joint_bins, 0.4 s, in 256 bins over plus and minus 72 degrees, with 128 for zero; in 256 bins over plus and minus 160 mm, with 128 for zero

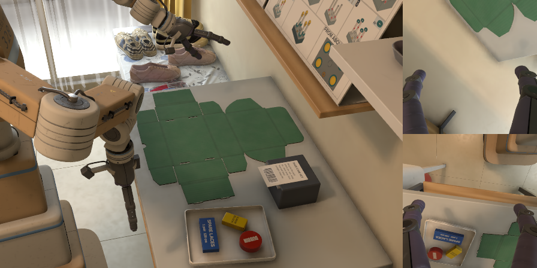R joints 93 65 -115 123 -70 -11 55, 277 -383 984, 0 0 -100, 0 100 0, 126, tips 0 -74 146, 0 74 147. L joints 65 6 -70 61 -23 -45 44, 657 39 1083, 79 -21 -58, -30 69 -66, 126, tips 0 75 146, 0 -74 147. Torso joints 653. Base. Camera 137 -1188 1873, 29 71 -65, 93 -36 2

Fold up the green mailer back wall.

128 128 128 128 128 128 128 255 128 128 128 128 128 128 144 131 96 117 114 163 108 255 128 128 128 128 128 128 129 128 128 128
